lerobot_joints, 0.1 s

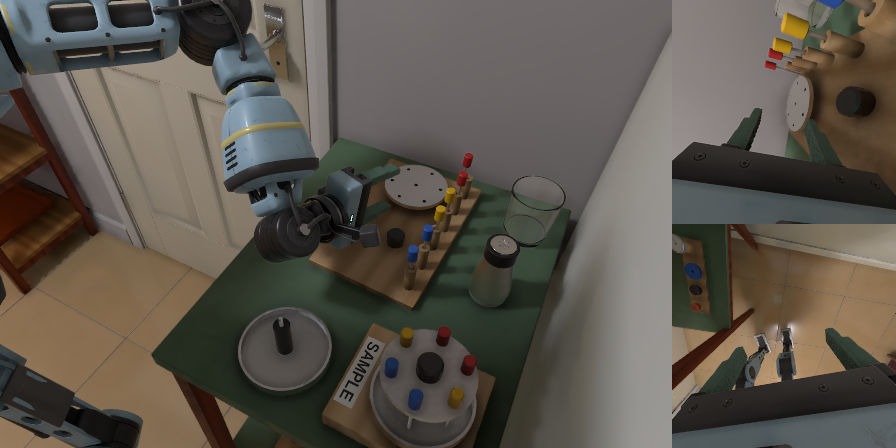R joints 20 -1 -15 114 0 -115 15, 360 -166 766, 0 0 -100, 0 -100 0, 110. L joints 107 36 -129 98 17 -101 45, 578 380 925, 64 74 -22, -14 -17 -98, 60. Torso joints 464. Base. Camera 564 -220 1474, -8 68 -73, 99 10 -1
{"right_j1.pos": 20.3, "right_j2.pos": -0.6, "right_j3.pos": -15.0, "right_j4.pos": 113.9, "right_j5.pos": -0.4, "right_j6.pos": -115.0, "right_j7.pos": 14.9, "right_grip.pos": 100, "left_j1.pos": 106.8, "left_j2.pos": 35.8, "left_j3.pos": -129.3, "left_j4.pos": 98.1, "left_j5.pos": 17.3, "left_j6.pos": -100.7, "left_j7.pos": 45.3, "left_grip.pos": 55, "t1.pos": 463.8, "forward.pos": 0.0, "left.pos": 0.0, "turn_left.pos": 0.0}

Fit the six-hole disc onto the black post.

{"right_j1.pos": 20.2, "right_j2.pos": -0.6, "right_j3.pos": -15.0, "right_j4.pos": 113.9, "right_j5.pos": -0.3, "right_j6.pos": -115.0, "right_j7.pos": 14.9, "right_grip.pos": 100, "left_j1.pos": 106.6, "left_j2.pos": 35.8, "left_j3.pos": -129.4, "left_j4.pos": 98.0, "left_j5.pos": 16.6, "left_j6.pos": -100.7, "left_j7.pos": 45.6, "left_grip.pos": 55, "t1.pos": 463.8, "forward.pos": 0.0, "left.pos": -0.1, "turn_left.pos": 0.0}
